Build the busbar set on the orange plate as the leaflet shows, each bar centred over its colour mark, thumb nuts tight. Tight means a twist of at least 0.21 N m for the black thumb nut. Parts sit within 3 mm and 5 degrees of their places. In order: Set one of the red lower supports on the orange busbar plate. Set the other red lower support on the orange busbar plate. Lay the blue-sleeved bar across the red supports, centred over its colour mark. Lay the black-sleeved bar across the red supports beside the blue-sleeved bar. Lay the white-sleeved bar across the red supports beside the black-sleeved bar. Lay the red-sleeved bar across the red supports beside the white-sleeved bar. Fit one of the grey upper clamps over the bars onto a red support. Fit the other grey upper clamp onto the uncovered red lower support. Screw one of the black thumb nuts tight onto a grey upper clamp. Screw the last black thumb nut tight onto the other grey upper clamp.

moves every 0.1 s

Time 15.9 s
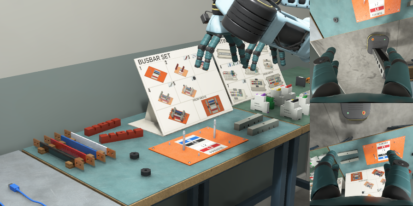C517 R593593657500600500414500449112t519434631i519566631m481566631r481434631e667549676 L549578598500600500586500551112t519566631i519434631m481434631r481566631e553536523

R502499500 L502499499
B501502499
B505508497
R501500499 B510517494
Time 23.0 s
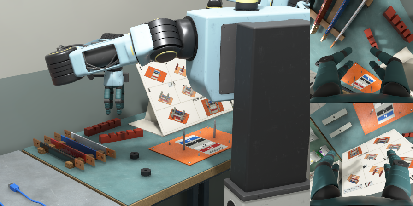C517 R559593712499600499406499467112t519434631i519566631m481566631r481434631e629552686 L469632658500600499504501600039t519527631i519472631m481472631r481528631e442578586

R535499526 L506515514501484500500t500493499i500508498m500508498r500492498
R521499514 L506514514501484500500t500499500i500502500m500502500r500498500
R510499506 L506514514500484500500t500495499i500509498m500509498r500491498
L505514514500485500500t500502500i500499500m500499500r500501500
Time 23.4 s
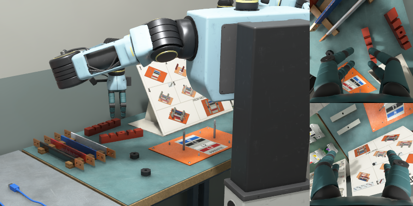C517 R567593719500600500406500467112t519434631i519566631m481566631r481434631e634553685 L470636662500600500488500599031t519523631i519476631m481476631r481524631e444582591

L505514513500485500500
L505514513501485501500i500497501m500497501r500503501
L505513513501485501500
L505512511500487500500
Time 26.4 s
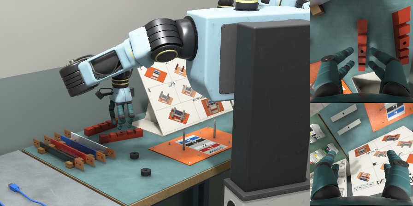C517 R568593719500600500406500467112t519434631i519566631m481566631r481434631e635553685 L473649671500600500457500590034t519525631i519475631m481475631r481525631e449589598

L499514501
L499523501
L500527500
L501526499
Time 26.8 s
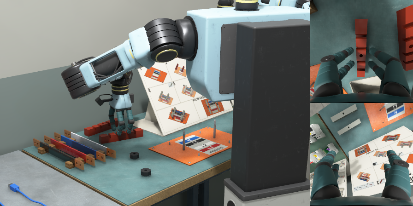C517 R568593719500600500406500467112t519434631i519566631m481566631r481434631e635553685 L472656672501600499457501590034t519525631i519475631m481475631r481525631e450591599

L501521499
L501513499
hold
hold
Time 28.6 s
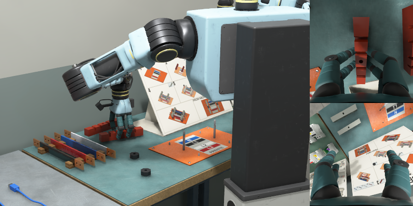C517 R568593719500600500406500467112t519434631i519566631m481566631r481434631e635553685 L472658672500600500457500590017t519516630i519483631m481483631r481516630e451593599

L509459494500506500500
L520454489500513500500
L532457483500521500500
L545468476500529500500
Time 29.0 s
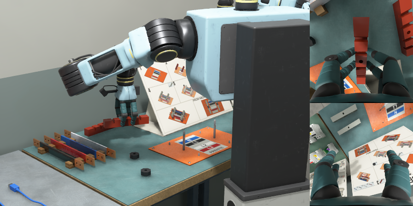C517 R568593719500600500406500467112t519434631i519566631m481566631r481434631e635553685 L479645668500600500470500596017t519516630i519483631m481483631r481516630e448589598

L554478470500536500500
L560485467499540500500
L562489466499542500500
L563490465499542500500
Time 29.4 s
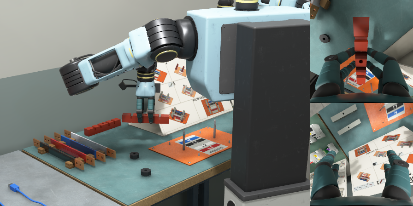C517 R568593719500600500406500467112t519434631i519566631m481566631r481434631e635553685 L497640659499600500512500599017t519516630i519483631m481483631r481516630e449589599

L563491466499542499500
L563491466499542499500
L561491467499541499500
L555493470500536500500
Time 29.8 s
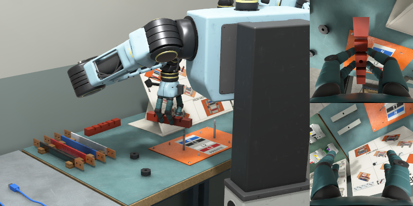C517 R568593719500600500406500467112t519434631i519566631m481566631r481434631e634553685 L516638648500600500555500584017t519516630i519483631m481483631r481516630e453592605

L544496476500529500500
L530501482500520499500
L517507490500512499500
L508509494
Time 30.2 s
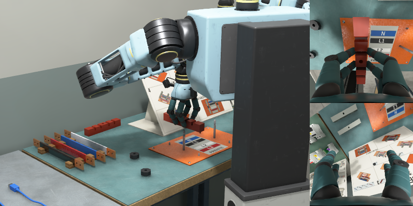C517 R568593719500600500406500467112t519434631i519566631m481566631r481434631e634553685 L526638643500600500572500569017t519516630i519483631m481483631r481516630e458595611

hold
hold
hold
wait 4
L500501499
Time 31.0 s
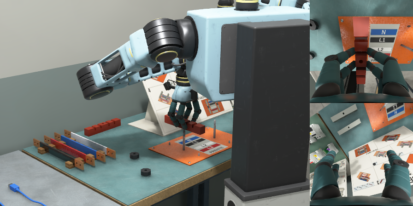C517 R568593719500600500406500467112t519434631i519566631m481566631r481434631e635553685 L527640643500600500573500569017t519516630i519483631m481483631r481516630e458595611

L500503500500499500500
L500505500
L500506500
L500506499
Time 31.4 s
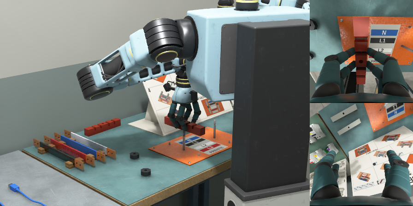C517 R568593719500600500406500467112t519434631i519566631m481566631r481434631e635553685 L527641643500600500572500569017t519516630i519483631m481483631r481516630e458596610

L500506499
L500506499
L500506499
L500506499
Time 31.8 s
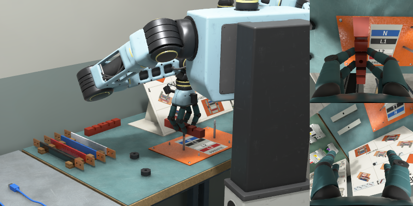C517 R568593719500600500406500467112t519434631i519566631m481566631r481434631e635553685 L526643643500600500572500569017t519516630i519483631m481483631r481516630e458596610

L500507499
L500507499
L500507499
L501506499
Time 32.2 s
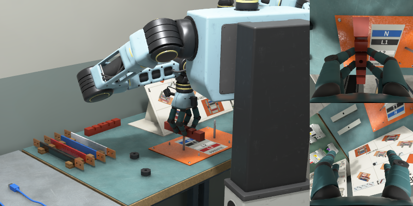C517 R568593719500600500406500467112t519434631i519566631m481566631r481434631e635553685 L526646643500600500572500569017t519516630i519483631m481483631r481516630e458597609

L501506499
L501506499
L500506499
L500505499
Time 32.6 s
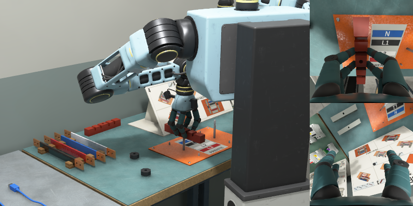C517 R568593719500600500406500467112t519434631i519566631m481566631r481434631e635553685 L527648643500600500572500569017t519516630i519483631m481483631r481516630e459597609

hold
L500499499
Li500544467m500544467r500457468
hold
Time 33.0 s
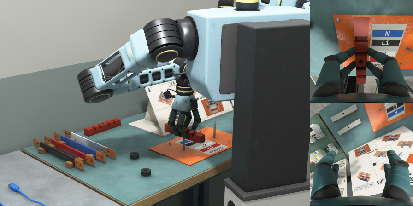C517 R568593719500600500406500467112t519434631i519566631m481566631r481434631e634553685 L527648643500600500572500569017t519516630i519483630m481483631r481516630e459598609

hold
hold
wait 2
L499500499
L498500500
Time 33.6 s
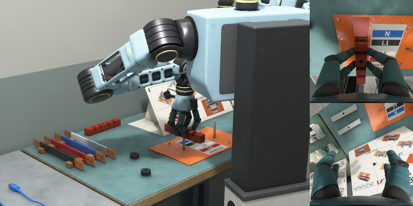C517 R568593719500600500406500467112t519434631i519566631m481566631r481434631e635553685 L526648643500600500572500569017t519516630i519483630m481483631r481516630e459597609

L498501500
L499502500
L500503500
L500504499
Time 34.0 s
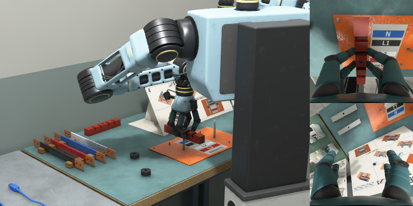C517 R568593719500600500406500467112t519434631i519566631m481566631r481434631e634553685 L526648643500600500572500569017t519516630i519483630m481483631r481516630e458598608

hold
L500502499
hold
hold
hold
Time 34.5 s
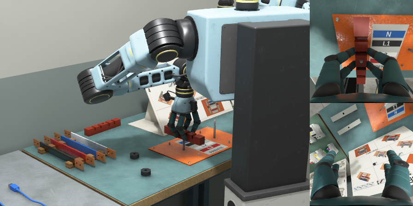C517 R568593719500600500406500467112t519434631i519566631m481566631r481434631e634553685 L526649643500600500572500569017t519516630i519483630m481483631r481516630e459598608

L500508499
L500517499
L500525499
L500527499
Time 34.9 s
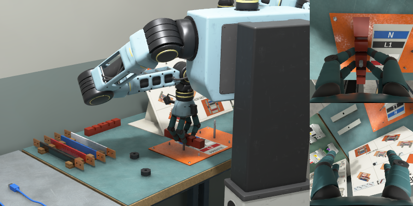C517 R568593719500600500406500467112t519434631i519566631m481566631r481434631e634553685 L526653643500600500572500569017t519516630i519483630m481483631r481516630e459599607

L500523499
L500517499
L500510499
hold
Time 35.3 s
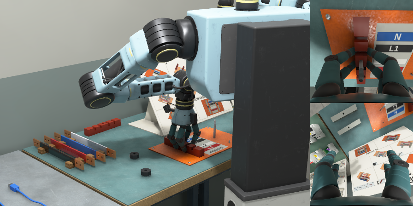C517 R568593719500600500406500467112t519434631i519566631m481566631r481434631e634553685 L526660643500600500572500569017t519516630i519483630m481483631r481516630e460601606

hold
hold
L500499499
hold
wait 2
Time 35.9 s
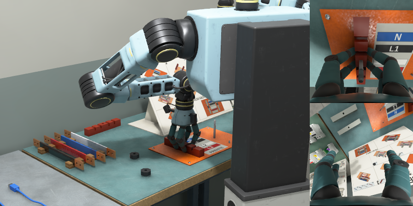C517 R568593719500600500406500467112t519434631i519566631m481566631r481434631e634553685 L526660643500600500572500569017t519516630i519483630m481483631r481516630e460601606

L500500499t500482492i500530484m500530483r500471484
Lt500497499i500506498m500506498r500495498
Lt500502500i500498500m500498500r500502500
Lt500503500i500496500m500496500r500503500
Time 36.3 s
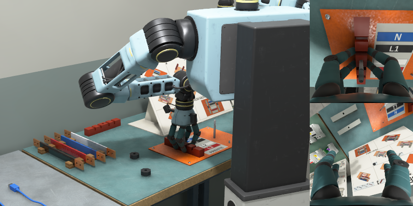C517 R568593719500600500406500467112t519434631i519566631m481566631r481434631e635553685 L526660643500600500572500569022t519519630i519481631m481481631r481519631e460601606

Lr500502500
hold
L500496499r500501500
L500488499t500501500i500499500m500499500r500502500
L499477500t500502500i500499500m500498500r500502500
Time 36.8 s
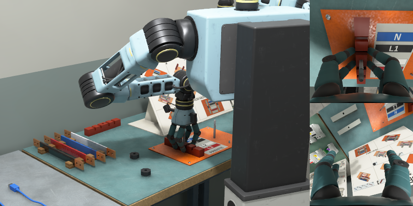C517 R568593719500600500406500467112t519434631i519566631m481566631r481434631e635553685 L526659643500600500572500569025t519520630i519479631m481479631r481521631e460600606

L498464501500499500500t500502500i500499500r500502500
L493458503500496500500t500502501i500499500
L485461509500490500500
L474471516500483500500
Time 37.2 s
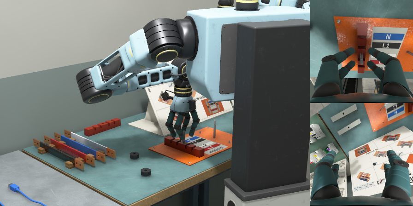C517 R568593719500600500406500467112t519434631i519566631m481566631r481434631e635553685 L525647644500600500569499572029t519523631i519478631m481477631r481522631e457597608

L461484525499475500500r500501500
L450494531499469500500
L443500535500465501500
L441501537500464501500
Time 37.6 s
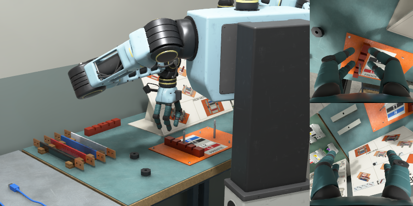C517 R568593719500600500406500467112t519434631i519566631m481566631r481434631e635553685 L511644653501600499545500589029t519523631i519478631m481477631r481523631e453593604

L440502537500463501500
L440502537500463500500
L440502538501463501500
L440502538501463501500
